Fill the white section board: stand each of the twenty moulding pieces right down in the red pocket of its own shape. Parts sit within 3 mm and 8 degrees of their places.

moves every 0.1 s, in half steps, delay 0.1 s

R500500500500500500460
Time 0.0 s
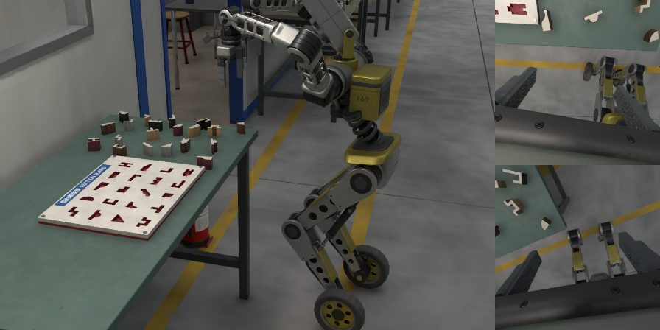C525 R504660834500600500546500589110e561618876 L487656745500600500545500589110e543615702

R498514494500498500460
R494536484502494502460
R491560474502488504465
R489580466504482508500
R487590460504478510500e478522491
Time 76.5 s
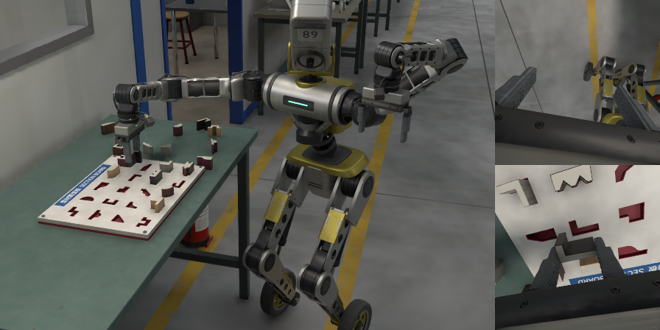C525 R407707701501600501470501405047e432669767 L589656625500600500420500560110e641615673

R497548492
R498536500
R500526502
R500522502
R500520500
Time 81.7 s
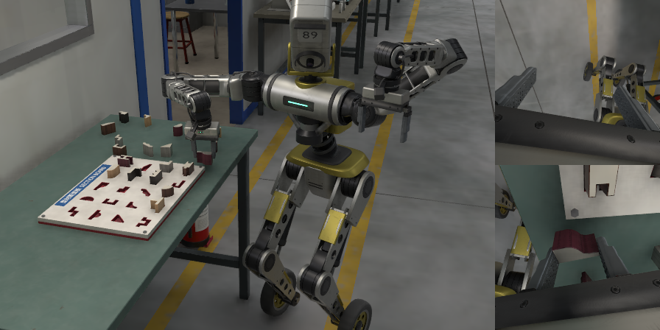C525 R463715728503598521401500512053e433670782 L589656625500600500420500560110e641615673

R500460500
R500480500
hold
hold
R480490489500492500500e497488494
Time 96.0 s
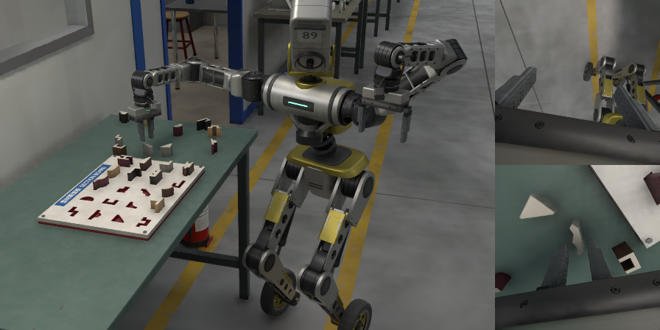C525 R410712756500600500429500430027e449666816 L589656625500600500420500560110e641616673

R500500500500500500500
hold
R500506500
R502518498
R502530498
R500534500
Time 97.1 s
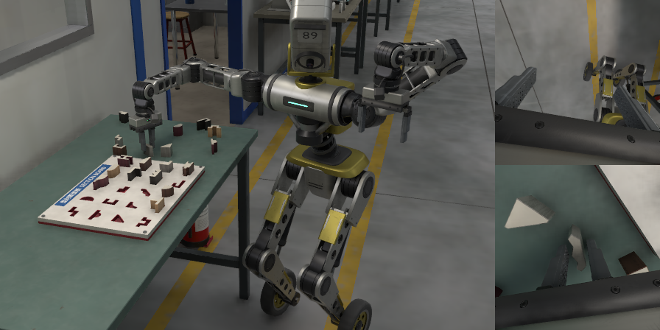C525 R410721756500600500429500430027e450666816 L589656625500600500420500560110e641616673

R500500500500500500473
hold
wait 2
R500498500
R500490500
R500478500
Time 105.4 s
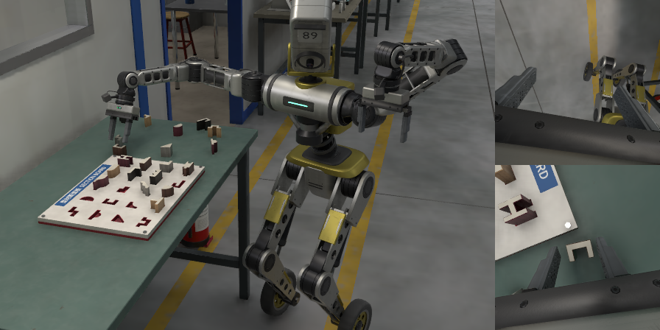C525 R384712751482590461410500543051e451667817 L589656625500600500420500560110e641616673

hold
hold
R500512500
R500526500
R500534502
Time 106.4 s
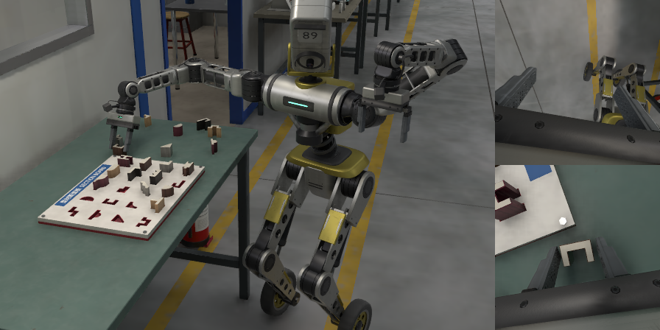C525 R384721752482590461409500542051e451667817 L589656625500600500420500560110e641616673

hold
R500500500500500500460
R500500500500500500460
R500500500500500500460
R500500500500500500490
R500498500500500500490
R500490500500500500490
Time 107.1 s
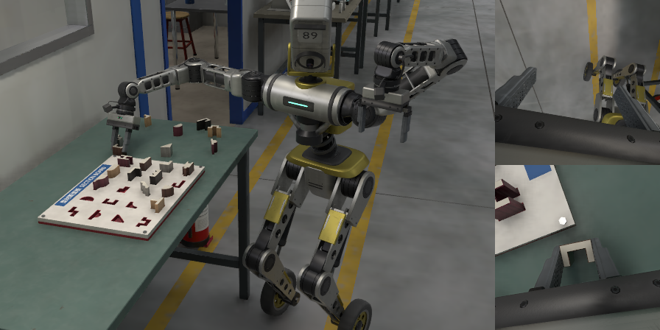C525 R384721751482590461409500542039e451667817 L589656625500600500420500560110e641616673

R500478500
R500462500
R500450500
R500446500
R500452500
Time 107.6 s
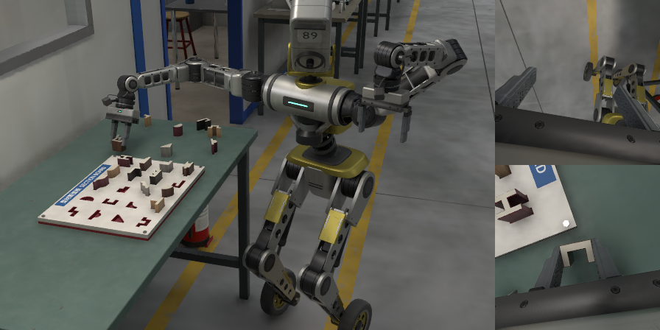C525 R384713751482590461409500542039e451666817 L589656625500600500420500560110e641616673

R500470500
hold
hold
hold
R502488475500498500500
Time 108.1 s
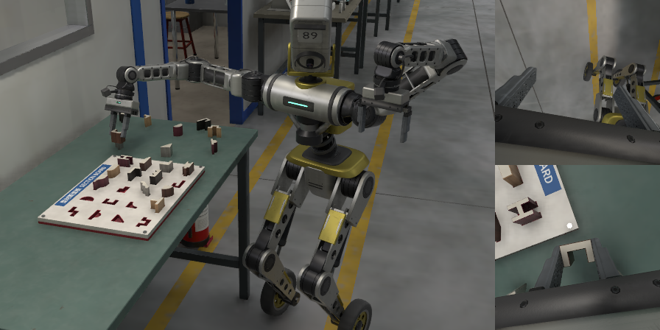C525 R384707751482590461409500542039e450666817 L589656625500600500420500560110e641616673

R506478448
R510480420502498500500
R511488399500496500500
R512494389500494500500
R513498389500494500500e461494431
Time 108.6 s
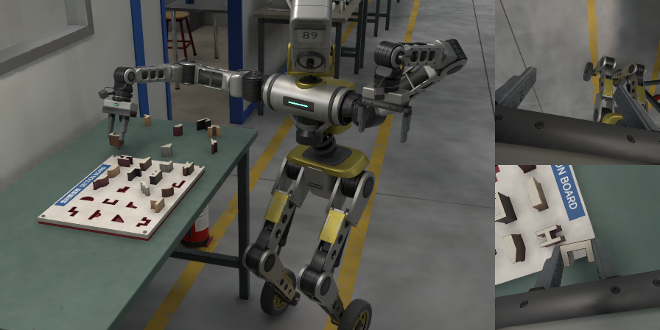C525 R386703733483591461408500539039e444666809 L589656625500600500420500560110e641616673

R513500389e465490428 Le502498500
R513500387498496500500e471488426
R513498387498494500500
R513498389500494500500
R512500389500496500500
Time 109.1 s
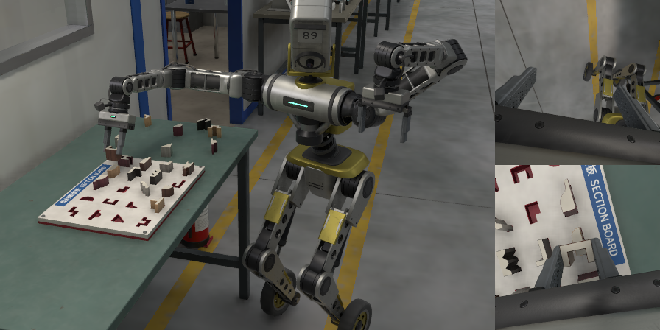C525 R390703703486591460406501535039e435664789 L589656625500600500420500560110e641616673

R512500389498496500500
R513500389498494502500
R513500389
R513504389500496500500
R512512395500496500500
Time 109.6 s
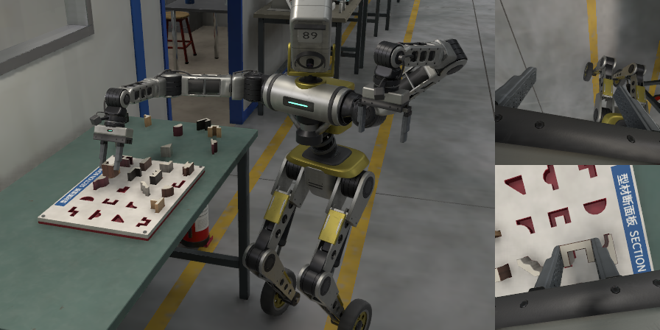C525 R393703673487591460405500531039e432663762 L589656625500600500420500560110e641616673

R510528418
R505542443
R502548471e508516471
R501548492e503514495
R498536502
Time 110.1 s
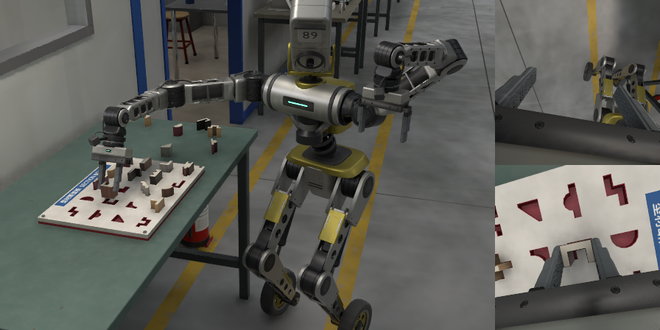C525 R395713656487591459404500530039e436666743 L589656625500600500420500560110e641616673

R498528502
R500520500
R502518500
R500512500
hold
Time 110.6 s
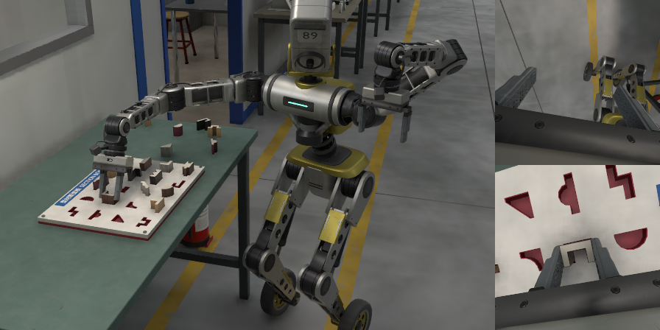C525 R395719657488591459404500530039e436668743 L589656625500600500420500560110e641616673

hold
hold
R500502500500500500510
R500502500500500500509
hold
hold
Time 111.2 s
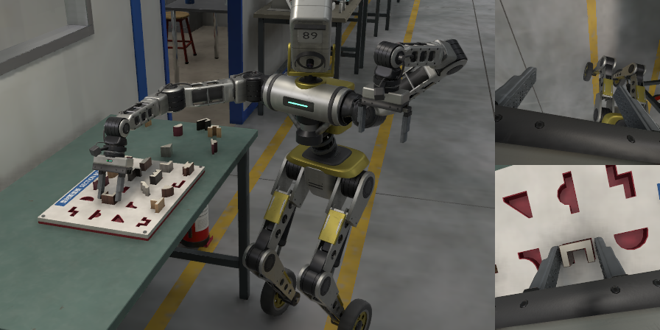C525 R395719657488590459404500530048e436669743 L589656625500600500420500560110e641616673

R502486500
R502462500
R500446516500502500500
R499448547502510500500
R496462578502524500500
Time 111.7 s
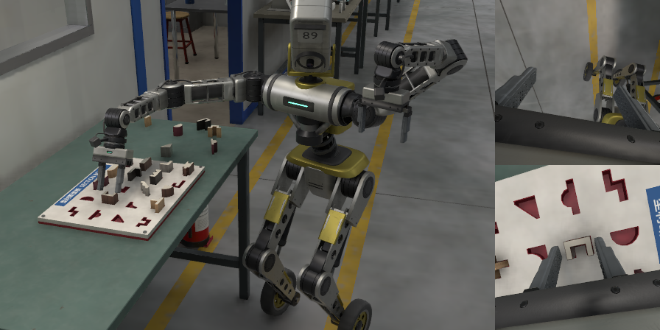C525 R395711659487590459405500531048e435666744 L589656625500600500420500560110e641616673

R495480598502540500500e482482598
R496492610504554497495e489486599
R497498614503560495500e496492592
R497500614503564495500e503496587
R497502614503566495500e508496580
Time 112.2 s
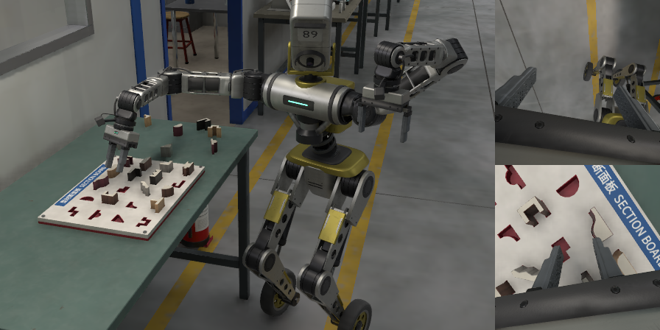C525 R394707686473592470427500568043e432662769 L589656625500600500420500560110e642615672

R497500614503566495500e511498573
R499500615503564495500
R499502615503564495500
R499502613501566496500
R501500613501566496500
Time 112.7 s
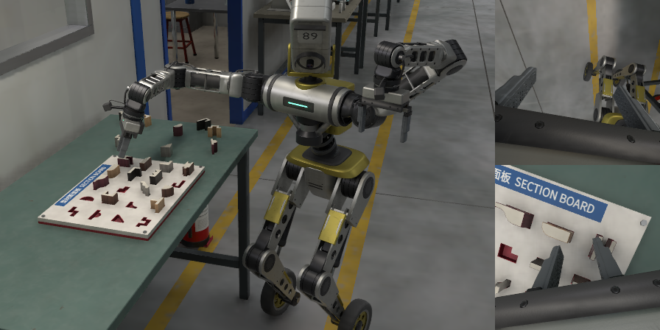C525 R394707717465593492478500598043e435663788 L589656625500600500420500560110e641616673

R501500615501564496500
R503500615501564496500
R503502613499564494500
R503502613499564496500
R505500613499564496500
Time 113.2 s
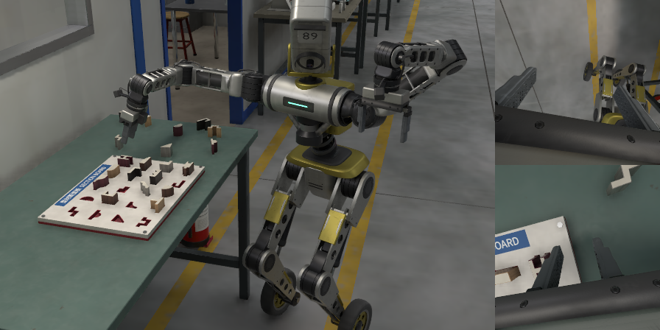C525 R395707748470595511537501593043e441666804 L589656625500600500420500560110e641616673

R505500613499564496500
R505500611497566496500
R505500611497566496500
R507500610497564496500
R506500608498564498500
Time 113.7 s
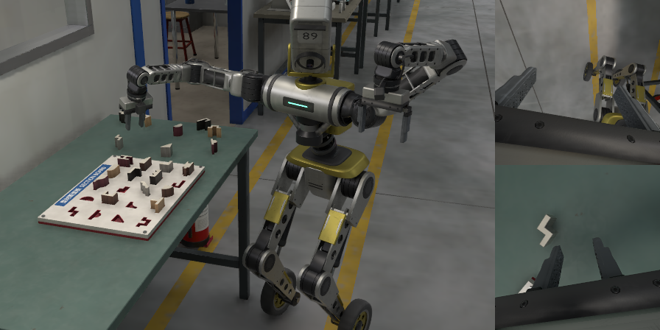C525 R396707781486596524587500550043e452669819 L589656625500600500420500560110e641616673

R506502608498564498500
R504502609496564499500
R504502609496564501500e530492528
R506502608498564500500e530476524 Le502498500
R506502606498564500500e527468518
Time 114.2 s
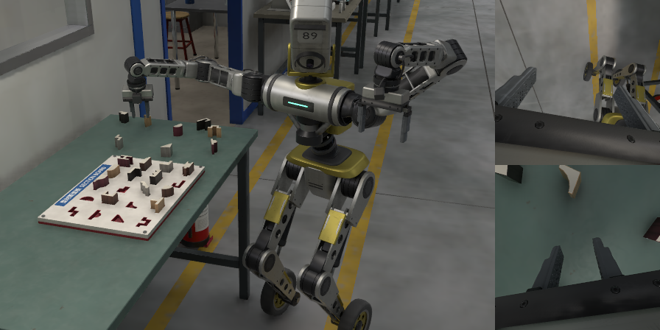C525 R397708807500597525600500498043e459669825 L589656625500600500420500560110e641616673

R505506596496562501500e518466511
R503510585496558503500
R502514564498548502500
R500518540498532502500
R501516520500516500500
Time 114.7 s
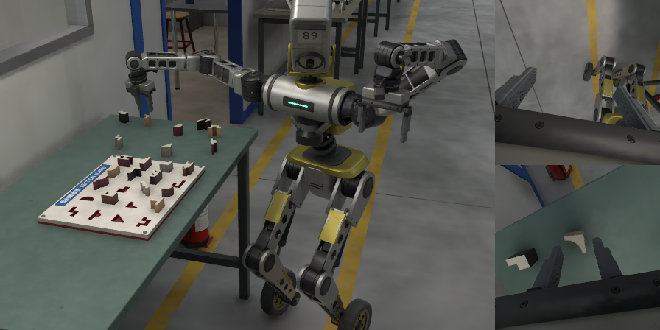C525 R398710829511598519586500449043e464663828 L589656625500600500420500560110e641616673

R501508506500506500500
R500502500
hold
hold
R500512500
R500526500
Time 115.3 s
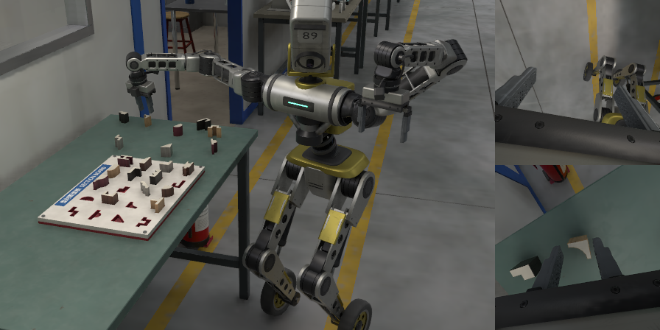C525 R399712830512598518584500445043e464663828 L589656625500600500420500560110e641616673

R500532500
R500532500
R500528500
R500522500
hold
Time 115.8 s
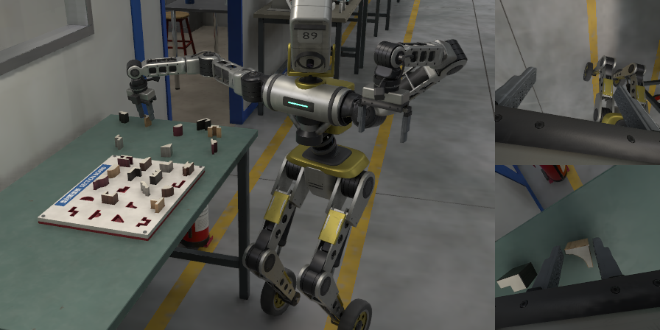C525 R399720831512598518584500445043e464664829 L589656625500600500420500560110e641616673

hold
R500500498
R500500500500500500460
R500500500502500500460
R500500500502500500466
hold
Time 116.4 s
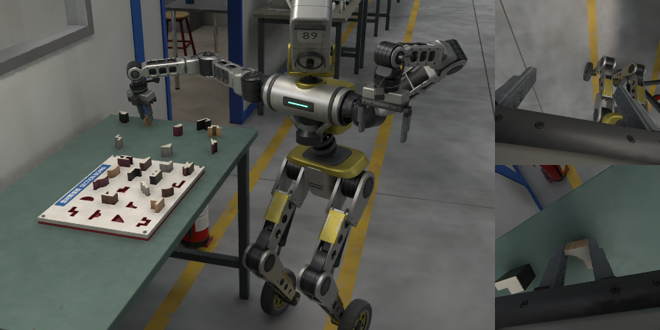C525 R399721830512597519584500445031e464664828 L589656625500600500420500560110e641616673

R500496500
R500486500
R500470500
R500454500
R500446502
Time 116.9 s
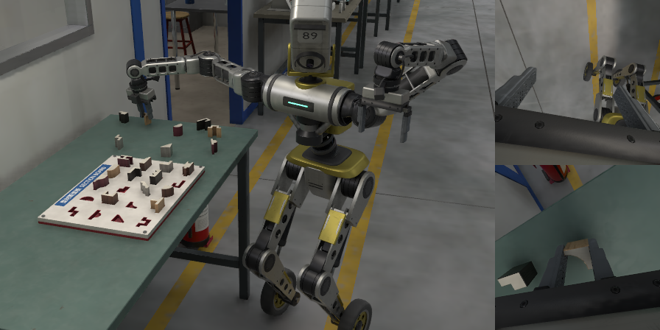C525 R398718830512598519584500445031e464664828 L589656625500600500420500560110e641616673

R500448502
R500462500
R500482498
hold
hold
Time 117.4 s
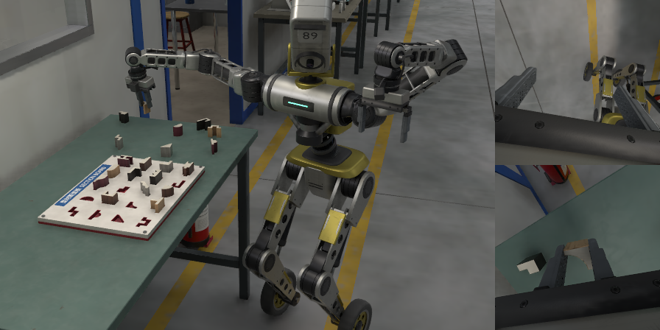C525 R398707830512597519584500445031e463662828 L589656625500600500420500560110e641616673

hold
R503488477498490500500e504482501
R505478451498478500500e506470501
R506478422500462500500e502472498
R505488402500448500500
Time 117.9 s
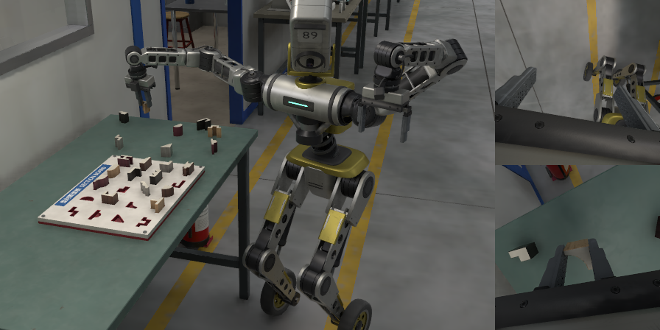C525 R399704823510598520589500455031e464659828 L589656625500600500420500560110e641616673

R506496392500440500500
R506498390500436500500
R507500388500434498500
R507500388500434498500
R505500388498436500500
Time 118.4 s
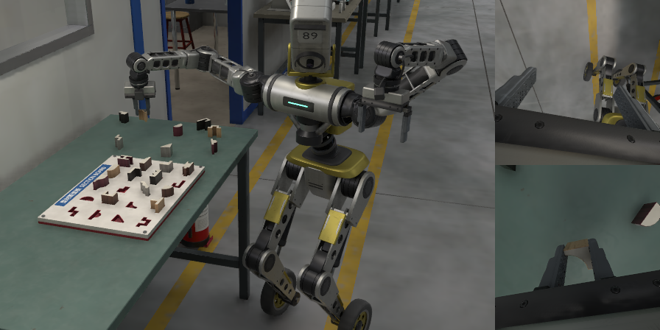C525 R401703794498597522599500511031e460658825 L589656625500600500420500560110e641616673

R506500390498436500500
R505500388500436500500
R507500388500436500500
R507500386500436500500
R507500386500434498500
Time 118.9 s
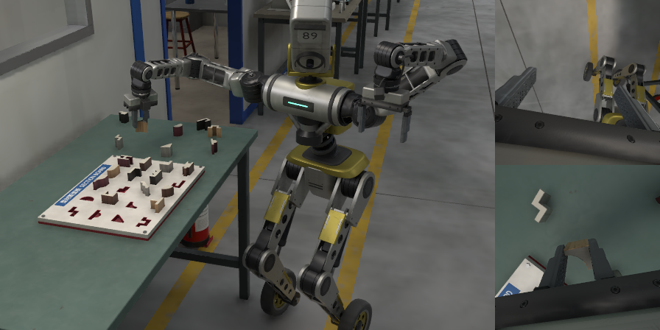C525 R403703764485597517576500565031e450663816 L589656625500600500420500560110e641616673

R507502386500434498500
R507500386498436500500e460520435
R507498386498436500500e463516431
R509500385500436500500e467514426
R509502385500436500500
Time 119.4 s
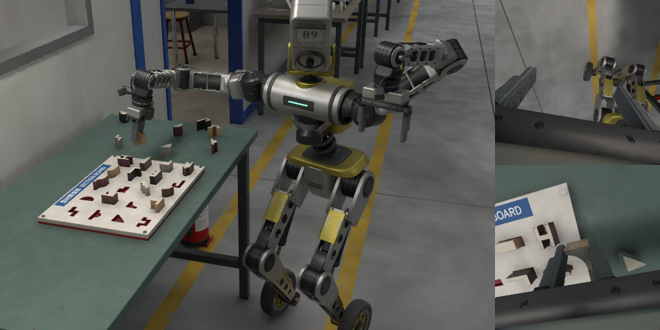C525 R405703733479598506525500597031e438669798 L589656625500600500420500560110e641615673

R509500385498434500500
R509500387498434500500
R511500387500436500500
R511500385500436500500
R511500385498434500500
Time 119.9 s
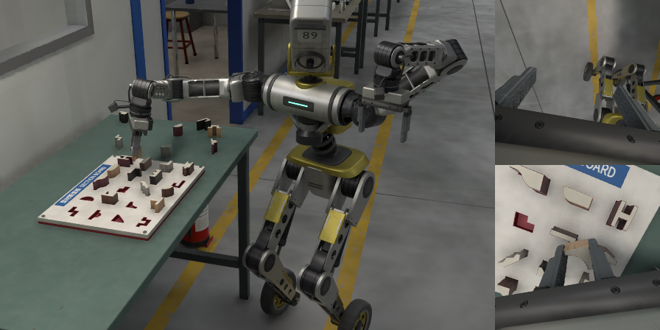C525 R407703703480598493466500594031e432672776 L589656625500600500420500560110e641616673

R513500387498434500500
R513500387500434502500e507488414
R513500387500434502500e514488407
R511500387498436500500e522488404
R511506389498442500500
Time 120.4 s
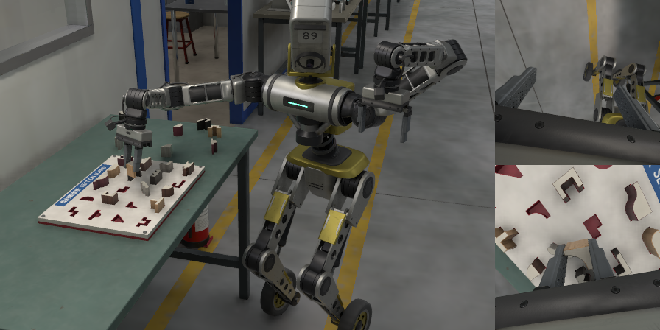C525 R411703672488598483418500557031e433671751 L589656625500600500420500560110e641616673

R512510393498450500500
R509526416498468500500
R505542443500484502500
R500552474500494502500
R499550492
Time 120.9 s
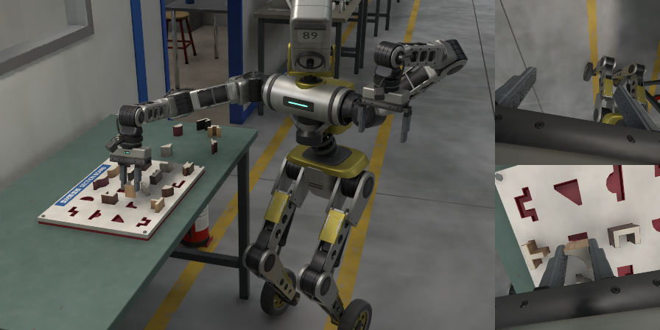C525 R413710650494598479404500528031e443669728 L589656625500600500420500560110e641616673

R498538500
R500526500
R500520500
R500522502
hold
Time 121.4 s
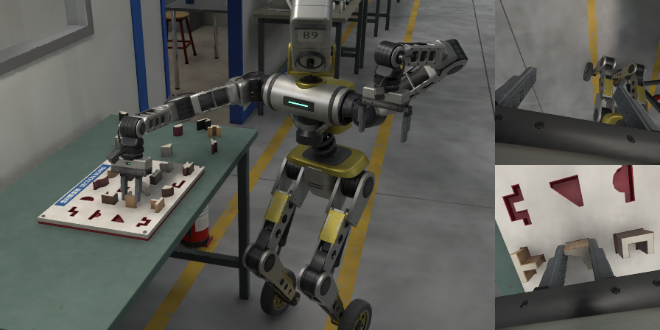C525 R413718650493598479404500528031e443674728 L589656625500600500420500560110e641616673

R498508500
hold
hold
R500502500500500500510
R500502500500500500509
hold
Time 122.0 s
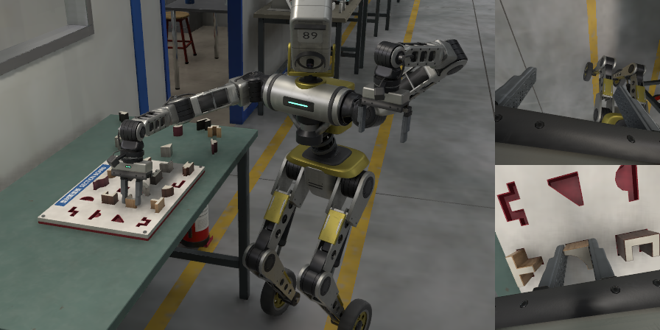C525 R413719650493598479404500528041e443675728 L589656625500600500420500560110e641616673

hold
R500494500
R500472500
R499450506
R493448535500496500500
